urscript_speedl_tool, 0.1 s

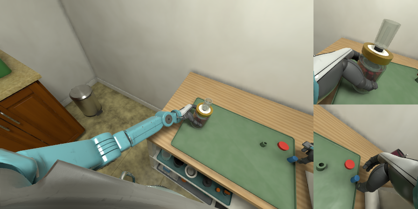R 624 565 160, 0 100 -1, 81 0 58, 52, tips 15 13 124, 24 80 126, 7 80 125. L 229 580 361, 84 50 -21, -25 0 -97, 73, tips 15 -4 124, 21 -90 126, 4 -92 125. Base. Camera 642, 0 79 61, 100 0 0

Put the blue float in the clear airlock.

speedl(in_tool([0.009, -0.001, 0.072, 0.00, 0.00, 0.00]), a=5) # right
rq_move(137) # right
set_thumb([-0.001, 0.062, 0.000]) # right
set_index([0.000, -0.049, 0.000]) # right
set_middle([0.000, -0.061, 0.000]) # right
speedl(in_tool([0.000, 0.000, 0.000, 0.00, 0.00, 0.00]), a=5) # left
rq_move(102) # left
set_thumb([0.000, 0.000, 0.000]) # left
set_index([0.000, 0.000, 0.000]) # left
set_middle([0.000, 0.000, 0.000]) # left
set_base([0.000, 0.000, 0.00])
